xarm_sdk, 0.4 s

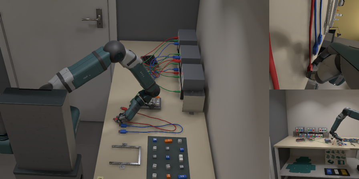R 257 -265 12, 15 79 -59, -98 18 0, 4, tips 15 33 124, 16 59 126, 7 45 62. Base. Camera -1041 -427 1184, 80 5 -60, 6 -100 0
arm.set_servo_cartesian([257.2, -265.2, 11.7, -179.9, 53.9, -100.6])
arm.set_gripper_position(37)
arm.move_thumb(14.7, 32.9, 124.4)
arm.move_index(15.6, 59.0, 125.6)
arm.move_middle(6.6, 45.0, 62.5)
base.move(0.0, 0.0, 0.0)

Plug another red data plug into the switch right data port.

arm.set_servo_cartesian([258.1, -265.7, 18.3, -179.8, 53.9, -100.5])
arm.set_gripper_position(0)
arm.move_thumb(18.7, 59.0, 114.6)
arm.move_index(19.8, 36.1, 116.3)
arm.move_middle(6.6, 45.0, 64.0)
